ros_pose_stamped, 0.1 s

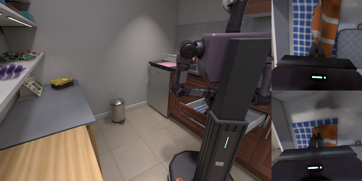R 437 -251 709, 24 -6 -97, -81 -56 -17, 6. L 346 -123 709, 32 -19 -93, -81 -56 -16, 8. Base. Camera -802 436 1356, 91 12 -39, 12 -99 -2
right_pose: {position: {x: 0.4369, y: -0.2512, z: 0.7086}, orientation: {x: -0.875, y: 0.467, z: -0.123, w: 0.031}}
right_gripper: {position: 0.0065}
left_pose: {position: {x: 0.3461, y: -0.1230, z: 0.7086}, orientation: {x: 0.863, y: -0.467, z: 0.192, w: 0.008}}
left_gripper: {position: 0.0079}
base: {forward: 0.0000, left: 0.0000, turn_left: 0.000}

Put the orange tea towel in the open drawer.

right_pose: {position: {x: 0.4472, y: -0.2446, z: 0.6961}, orientation: {x: -0.877, y: 0.463, z: -0.123, w: 0.026}}
right_gripper: {position: 0.0051}
left_pose: {position: {x: 0.3561, y: -0.1167, z: 0.6965}, orientation: {x: 0.864, y: -0.466, z: 0.187, w: 0.013}}
left_gripper: {position: 0.0056}
base: {forward: 0.0000, left: 0.0002, turn_left: 0.000}
